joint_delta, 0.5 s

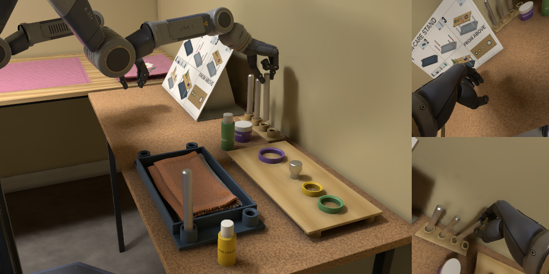R joints -27 40 16 55 -27 -44 21, 693 -38 179, 26 0 -97, 97 0 26, 4, tips 15 34 124, 16 62 125, 7 44 68, -10 40 60, -21 39 54. L joints 10 -19 9 114 16 -60 -22, 362 262 111, 0 0 -100, -100 1 0, 34, tips 15 -22 125, 21 -71 125, 4 -72 125, -13 -72 122, -28 -74 109. Torso joints 711. Base. Camera 101 -1065 521, 33 85 -41, 93 -37 -1

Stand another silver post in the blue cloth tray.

R524366526733553400448496t501514496i502487496m500500496r500501497l500501497 L500500500500500500500499t500500500i500500501m500499501r500500500l500500500 B500500500
